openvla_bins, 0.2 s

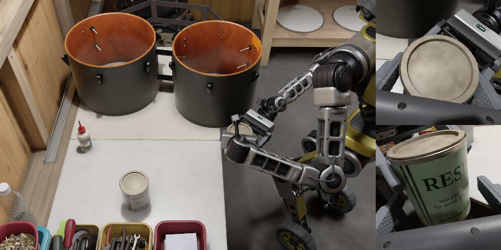R 193 56 1429, -68 65 -35, -73 -52 45, 110. L 179 37 1391, 15 -20 97, 98 14 -12, 92. Camera 1164, 0 -66 -75

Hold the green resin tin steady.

128 128 128 128 128 128 255 139 119 135 128 134 135 189
